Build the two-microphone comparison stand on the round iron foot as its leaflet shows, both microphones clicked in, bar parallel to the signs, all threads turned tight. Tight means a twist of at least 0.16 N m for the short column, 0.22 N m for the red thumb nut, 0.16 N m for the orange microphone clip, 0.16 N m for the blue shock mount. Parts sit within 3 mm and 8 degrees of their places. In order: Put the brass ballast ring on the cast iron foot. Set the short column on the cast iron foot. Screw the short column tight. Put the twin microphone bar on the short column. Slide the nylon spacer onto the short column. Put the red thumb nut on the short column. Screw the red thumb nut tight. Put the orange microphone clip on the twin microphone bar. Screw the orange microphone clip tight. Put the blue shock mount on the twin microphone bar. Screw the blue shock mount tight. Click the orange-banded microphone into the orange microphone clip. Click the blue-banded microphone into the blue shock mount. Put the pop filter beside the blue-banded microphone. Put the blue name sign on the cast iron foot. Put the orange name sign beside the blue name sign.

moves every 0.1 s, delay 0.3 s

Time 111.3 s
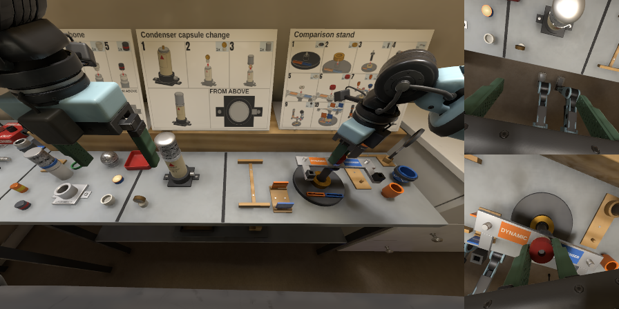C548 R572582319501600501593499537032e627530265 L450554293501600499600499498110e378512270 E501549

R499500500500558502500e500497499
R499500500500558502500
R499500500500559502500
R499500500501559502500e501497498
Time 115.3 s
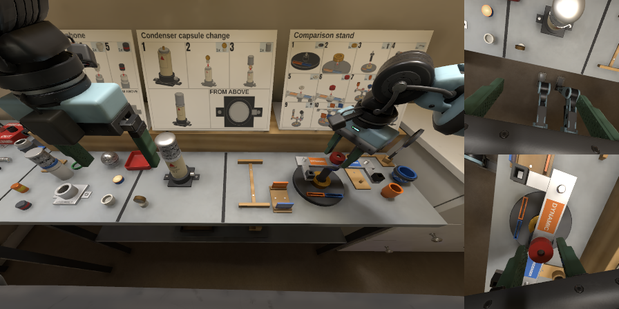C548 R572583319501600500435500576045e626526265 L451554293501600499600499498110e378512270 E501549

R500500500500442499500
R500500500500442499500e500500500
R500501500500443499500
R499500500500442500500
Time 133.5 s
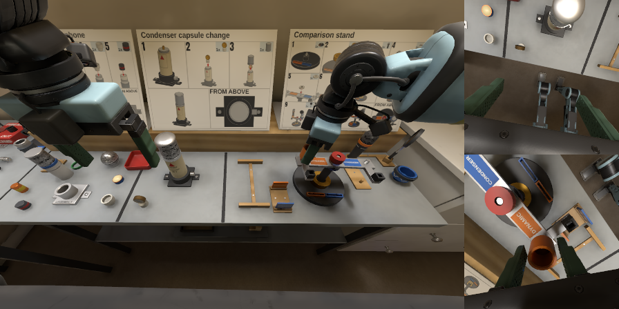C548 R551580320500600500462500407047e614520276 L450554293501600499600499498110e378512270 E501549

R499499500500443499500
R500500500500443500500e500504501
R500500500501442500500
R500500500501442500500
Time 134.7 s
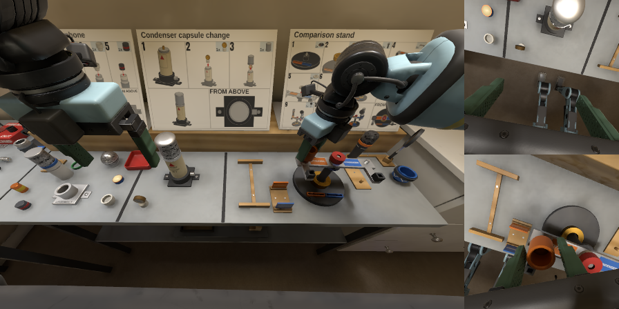C548 R551580320500600501576500566041e615527278 L450554293501600499600499498110e377512270 E501549

R501500500500501500494
hold
R501500500500500500494
R501500500500504500500
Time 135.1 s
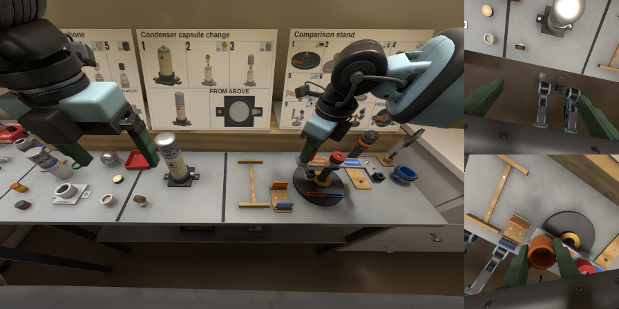C548 R551580320500600500572500569035e615526277 L450554293501600500600499498110e378512270 E501549

R501500500500525500500
R501500500500547500500
R501500500499556501500e500496499
R500500500499558501500
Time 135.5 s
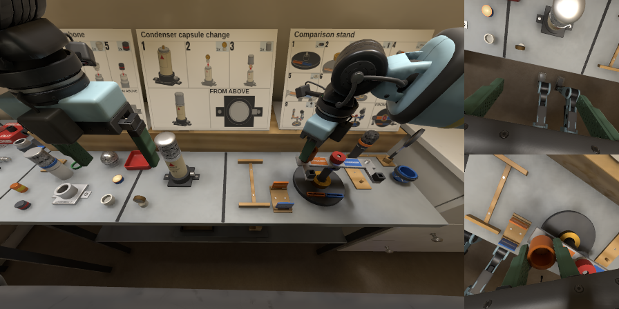C548 R551580320500600500577500563035e615526277 L450554293501600500600499498110e378512270 E501549

R500500500499559501500e499493499
R500500500499559501500
R500500500500559501500
R500500500500559502500
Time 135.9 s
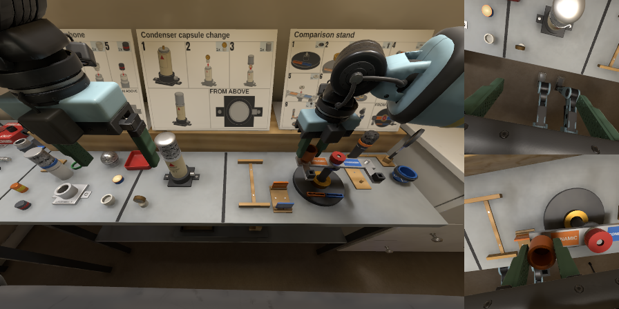C548 R551580320501600501599499484035e614524277 L451554293501600500600499498110e378512270 E501549

R500500500500558502500e500494498
R500500501500557501500
R500500501500558501500
R500500501500558501500e501496498
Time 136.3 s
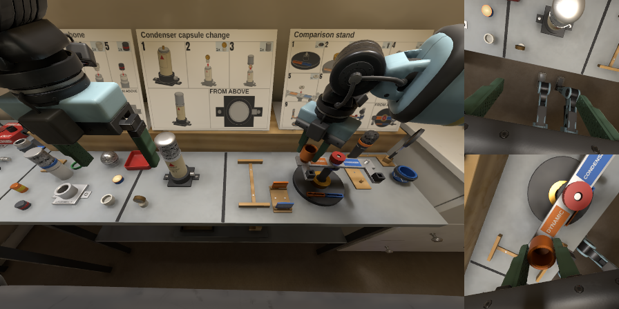C548 R551580320501600500558500419035e614523277 L451554293501600499600499498110e378512270 E501549

R500500501500558501500
R500500501500558501500e499492498
R500500501500559501500
R500500501500558501500
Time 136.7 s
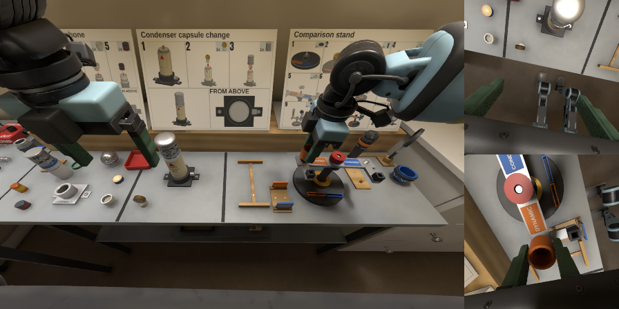C548 R551580320500600500474500403035e614520277 L450554293501600500600499498110e378512270 E501549

R500500501500558501500
R500500501500558501500e498493499
R500500501500558501500
R500500501500559501500e498492498
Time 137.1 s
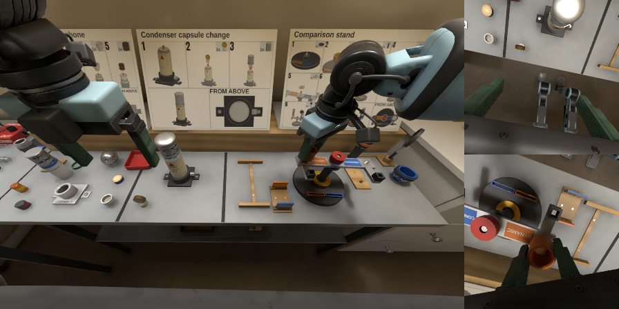C548 R551580320500600500405501470035e613517276 L450554293501600500600499498110e378512270 E501549

R500501501500559501500
R500501501500558502500e498492498
R500500501500557502500
R500501501500559501500
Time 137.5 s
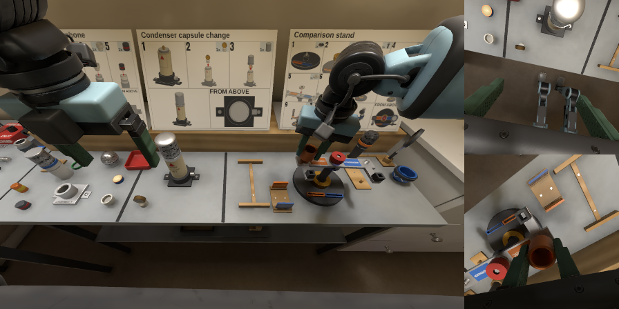C548 R551580320501600500416501555035e612513275 L450554293501600499600499498110e378512270 E501549

R500501501500558501500
R501500501500554501500e498491497
R501500501500533501500
R500500501500512500500
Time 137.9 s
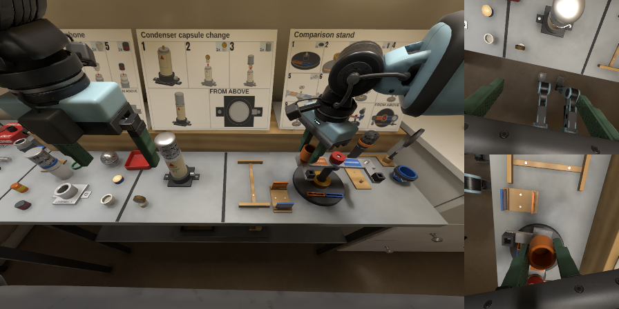C548 R551580320501600500490500600035e611510275 L451554293501600500600499498110e378512270 E501549

hold
hold
R501500501501499500512
hold
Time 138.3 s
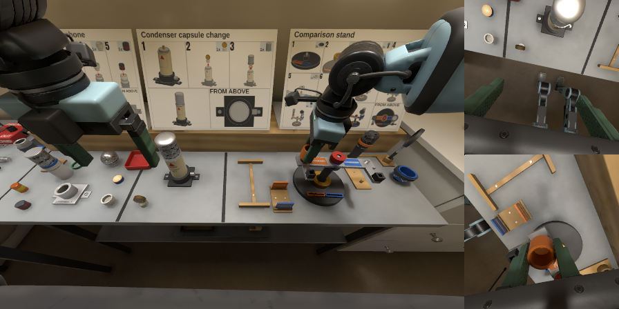C548 R551580320500600500531500595035e610508275 L450554293501600500600499498110e378512270 E501549

hold
hold
R499501499500496500500
R499501499500475500500
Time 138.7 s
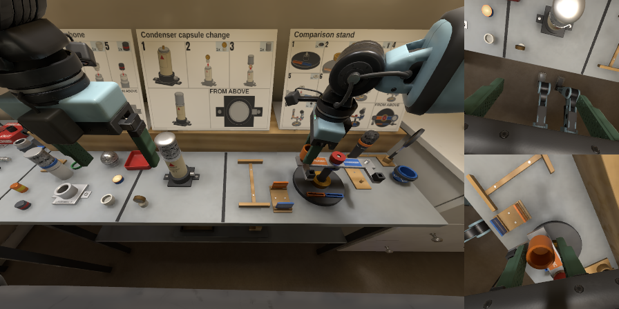C548 R551580320500600501531499595047e610508274 L450554293501600500600499498110e378512270 E501549

R500500500500453500500
R500500501500444500500e503509502
R500500500500442499500
R500499500501442499500e502506501
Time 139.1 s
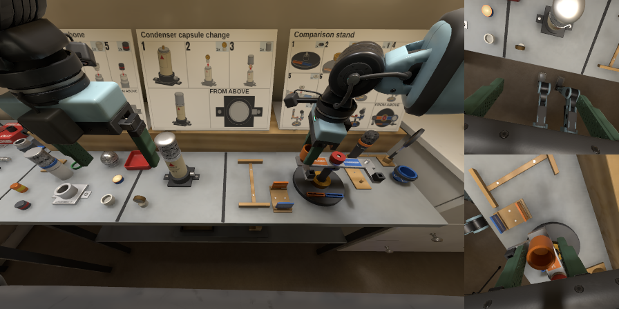C548 R551580320500600501504499600047e611511275 L450554293501600500600499498110e378512270 E501549

R500500500501442500500
R500500500500442500500
R500500500500442500500e502506501
R500500500501441500500
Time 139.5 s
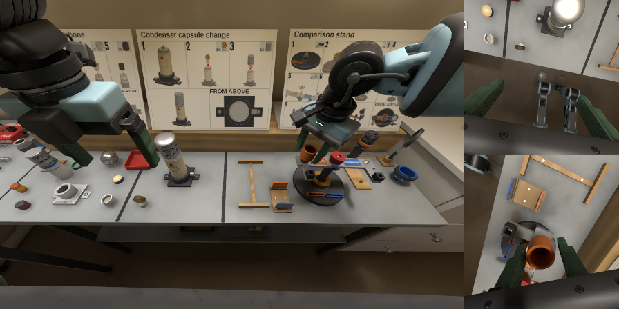C548 R551580320500600501426500567047e612514275 L450554293501600499600499498110e378512270 E501549

R500500500501442500500
R500501500501443499500e501505501
R500500500501442499500
R500500500500441500500
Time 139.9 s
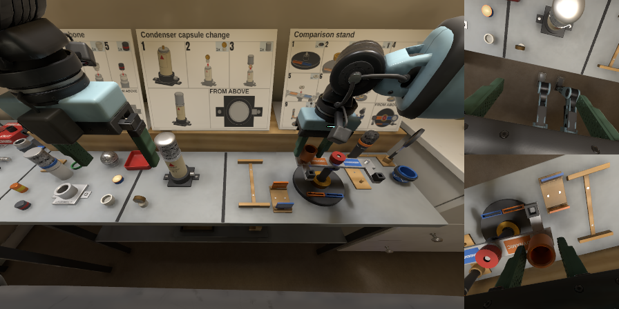C548 R551580320500600500401500484047e613518276 L451554293501600500600499498110e378512270 E501549

R500500500500441500500e501505501
R500500500501443499500
R500500500501442499500
R500500500500441500500e501506501
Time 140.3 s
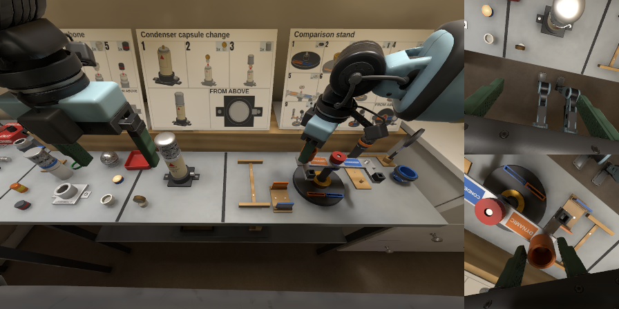C548 R551580320500600500441500419047e614520276 L450554293501600500600499498110e378512270 E501549

R500500500500442500500
R500500500501442500500e501503500
R500500500501441500500
R500500500501442499500
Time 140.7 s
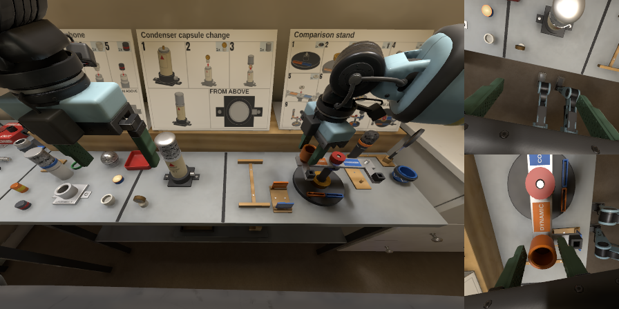C548 R551580320500600500525500403047e614522277 L451554293501600499600499498110e378512270 E501549

R500501500500442499500e500504501
R500500500500441499500
R500499500501442500500
R500500500501443500500e501503500
